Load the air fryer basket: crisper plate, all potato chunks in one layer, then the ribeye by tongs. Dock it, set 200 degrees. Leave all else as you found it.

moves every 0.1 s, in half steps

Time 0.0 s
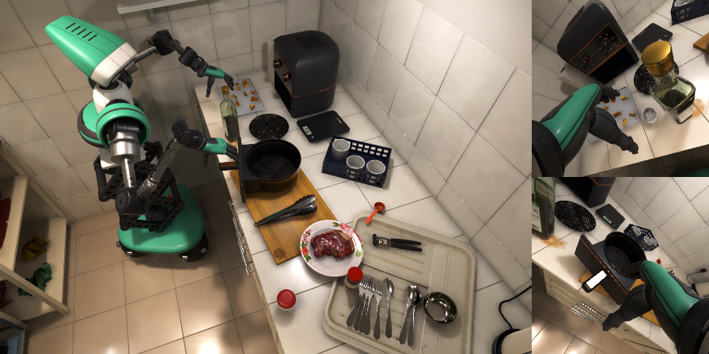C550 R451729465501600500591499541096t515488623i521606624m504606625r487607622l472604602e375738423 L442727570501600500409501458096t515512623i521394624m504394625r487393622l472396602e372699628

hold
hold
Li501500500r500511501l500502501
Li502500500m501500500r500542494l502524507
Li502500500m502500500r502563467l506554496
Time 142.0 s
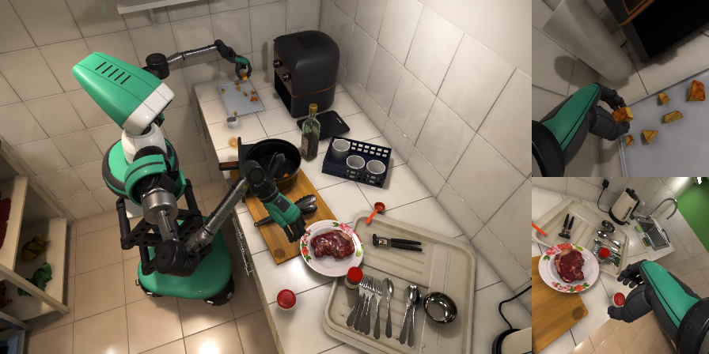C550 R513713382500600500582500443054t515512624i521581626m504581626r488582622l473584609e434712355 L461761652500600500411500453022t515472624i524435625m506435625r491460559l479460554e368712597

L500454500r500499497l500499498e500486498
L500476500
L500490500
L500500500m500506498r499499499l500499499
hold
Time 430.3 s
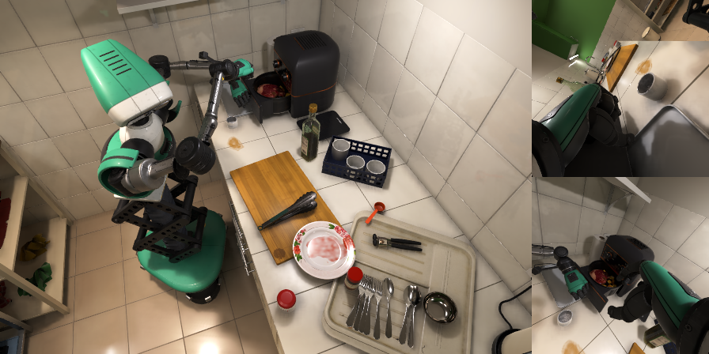C550 R470693542497592539561471574054t515512624i524581625m506582626r490540566l478539559e443682425 L466764584540589477487530594013t515496624i520468576m506468577r493474580l481467598e366721612

L551490532509508489500
L560490527509504489500
L566492525
L568492525
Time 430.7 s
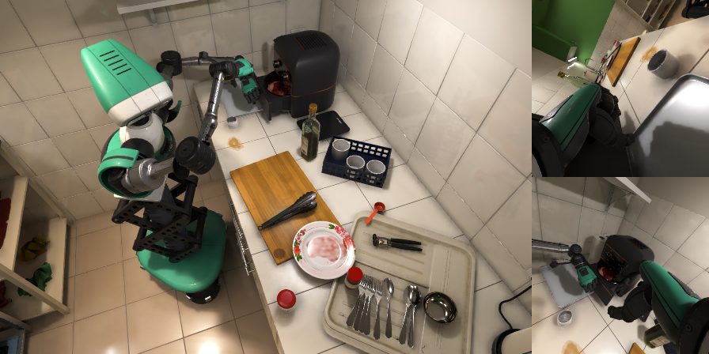C550 R470693542497592539561471574054t515512624i524581625m506582626r490540566l478539559e443682425 L479764590539589476491530595013t515496624i520468576m506468577r493474580l481467598e381717613

L570492524507500489500
L568492525
L562492521
L552492518
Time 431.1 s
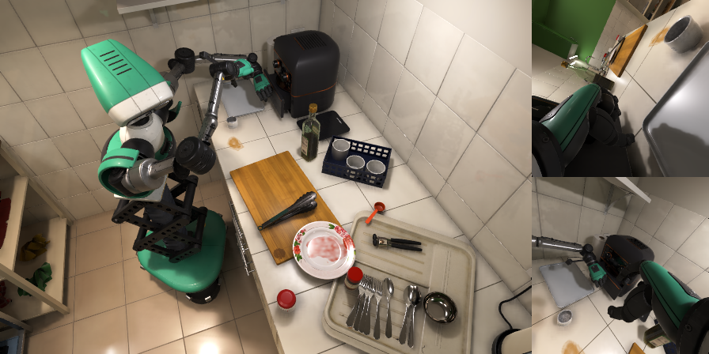C550 R470693542497592539561471574054t515512624i524581625m506582626r490540566l478539559e443682425 L494765595539589475492530595013t515496624i520468576m506468577r493474580l481467598e398714611

L539492515
L529494512
L523492510
L521492508
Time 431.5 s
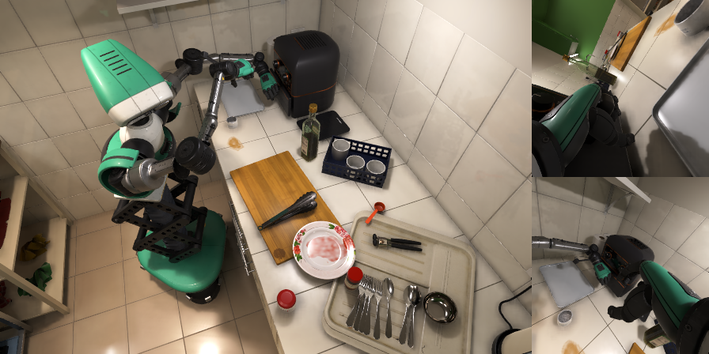C550 R470693542497592539561471574054t515512624i524581625m506582626r490540566l478539559e443682425 L501765598539589476492530595013t515496624i520468576m506468577r493474580l481467598e407713608

L512492505
hold
hold
hold
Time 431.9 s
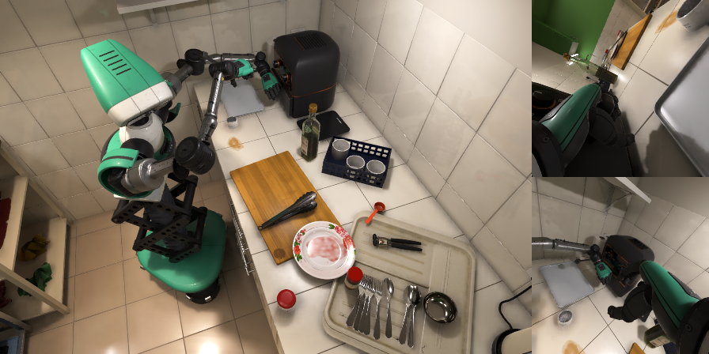C550 R469693542497592539561471574054t515512624i524581625m506582626r490540566l478539559e443682425 L503765599540589476492530595013t515496624i520468576m506468577r493474580l481467598e409713607

hold
hold
hold
hold
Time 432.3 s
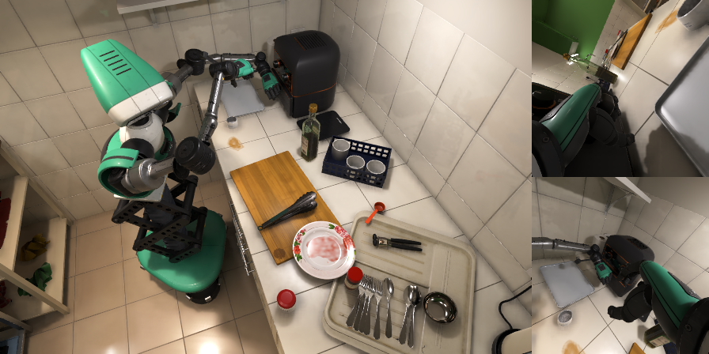C550 R470693542497592539561471574054t515512624i524581625m506582626r490540566l478539559e443682425 L503765599540589476492530595013t515496624i520468576m506468577r493474580l481467598e409713607

hold
hold
L504490502
L508490503
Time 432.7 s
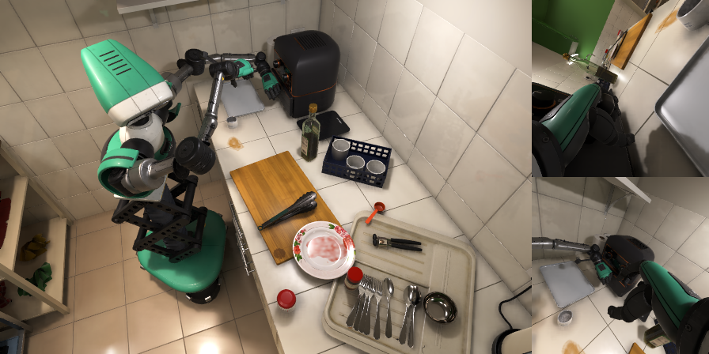C550 R470693542497592539561471574054t515512624i524581625m506582626r490540566l478539559e443682425 L503765599540589476492530595013t515496624i520468576m506468577r493474580l481467598e409713607

L508490503
hold
hold
hold
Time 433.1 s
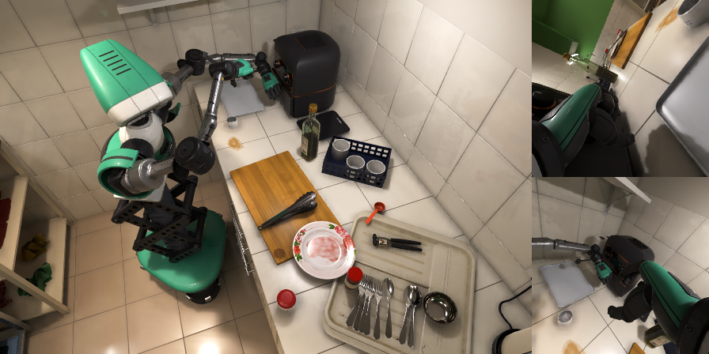C550 R469693542497592539561471574054t515512624i524581625m506582626r490540566l478539559e443682425 L504765599541588476492529595013t515496624i520468576m506468577r493474580l481467598e410713607

hold
hold
hold
hold
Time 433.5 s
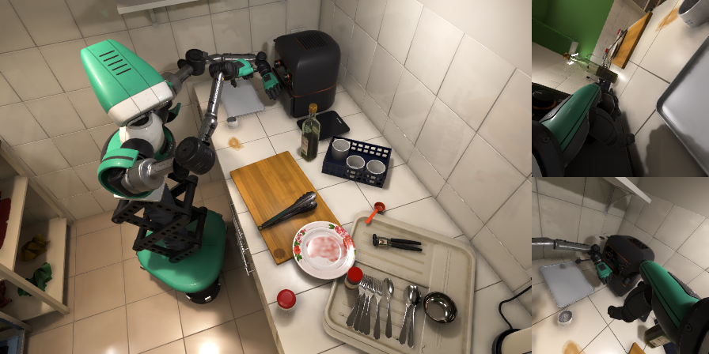C550 R469693542497592539561471574054t515512624i524581625m506582626r490540566l478539559e443682425 L504765599540588476492529595013t515496624i520468576m506468577r493474580l481467598e410713607

hold
hold
hold
Lm499500496r499501495
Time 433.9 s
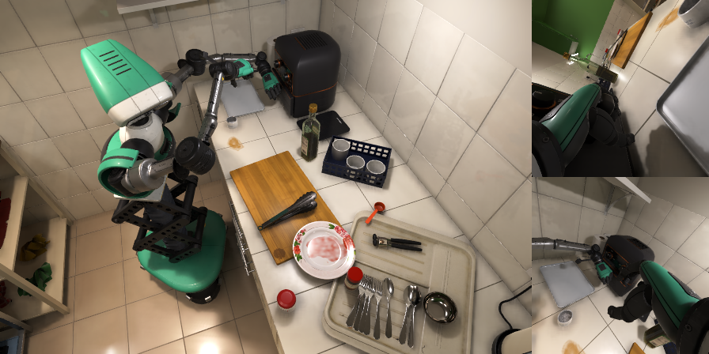C550 R470693542497592539561471574054t515512624i524581625m506582626r490540566l478539559e443682425 L504765599540588476492529595013t515496624i520468576m506468577r493474580l481467598e410713607

L504498500498500502500m500500498r500500497l501501499
Lm500499500r500499500l500499500
Lt500501500i500499501
L502496502t500503500m500498500r499499500l500498501
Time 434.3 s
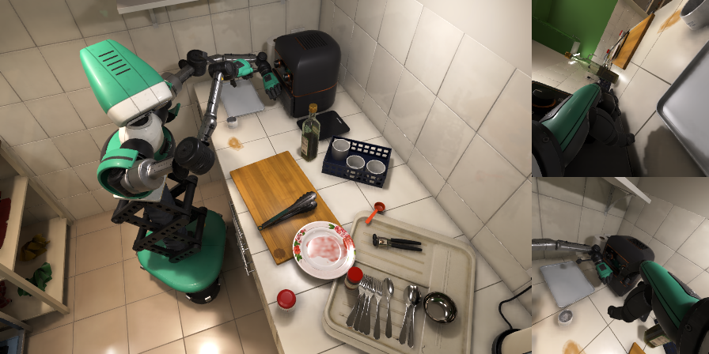C550 R469693542497592539561471574054t515512624i524581625m506582626r490540566l478539559e443682425 L504765599539588475491531595013t515496624i520468576m507468579r493473582l480466599e412714606

L500496502502500500500t500504500i500498501m500498500r499498500
Lt500506500i501495516m499493514r498491512l500492503
Lt500508500i502471541m498475533r495468530l497471509
Lt500505500i501459542m498450540r495452533l495462509
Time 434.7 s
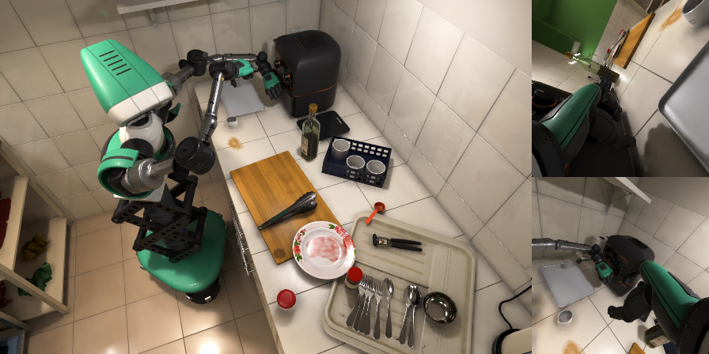C550 R469693542497592539561471574054t515512624i524581625m506582626r490540566l478539559e443682425 L505765599540588475491531595023t515502624i520465588m506463589r491467591l479459601e412714606

Lt500501500i500467526m499455528r497443522l495466506
Lt500497500i500476508m500476511r500470508l498474501
L496502500i500484503m500490502r501488502l499483499
L494502498i500487502m500495501e492510505
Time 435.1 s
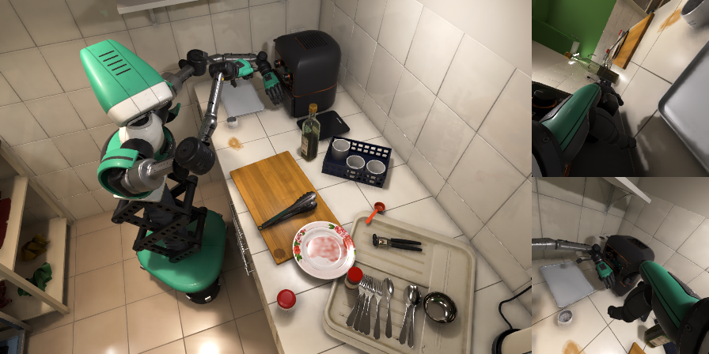C550 R469693542497592539561471574054t515512624i524581625m506582626r490540566l478539559e443682425 L504765599539589475491530595070t515503625i521419625m504416625r488412621l473413609e411714606

L492500497t500498500i500492501r500499500l500498500
Lt500497500m500497500l500499500
L494492500t500496500l500498500
L488480505t500496500r500499500
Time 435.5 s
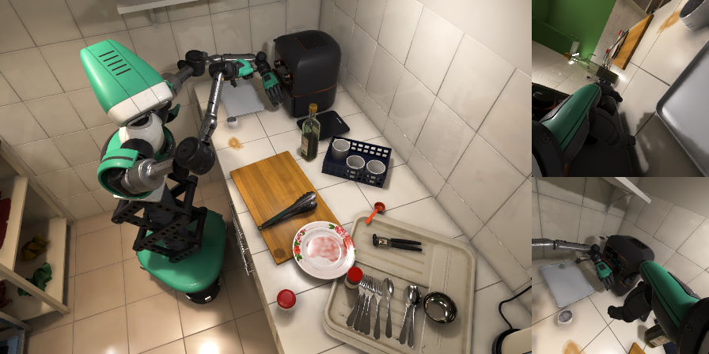C550 R469693542497592539561471574054t515512624i524581625m506582626r490540566l478539559e443682425 L503765599539589475491530595074t515500625i521411626m504411625r488411621l473410609e409715607

L477462508t500496500
L467448511
L461442511
L455440510
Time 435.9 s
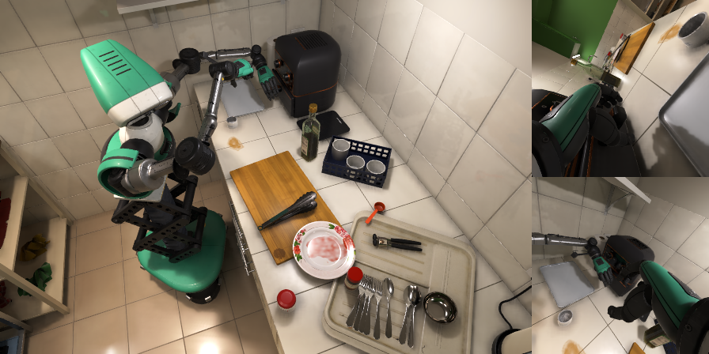C550 R469693542497592539561471574054t515512624i524581625m506582626r490540566l478539559e443682425 L497755601539589475491530595070t515496625i521411626m504411625r488410621l473410609e402713610

L453440510
L453442510
L456446507
L466458505
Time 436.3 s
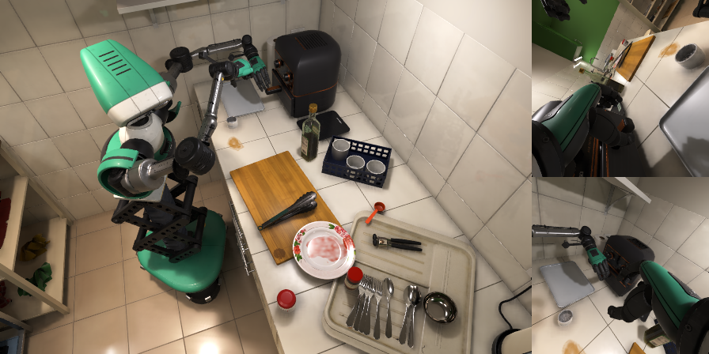C550 R469693542497592539561471574054t515512624i524581625m506582626r490540566l478539559e443682425 L487743603540588475491530595070t515496625i521411626m504411625r488410621l473410609e392713612

L478472504
L490486501
hold
hold
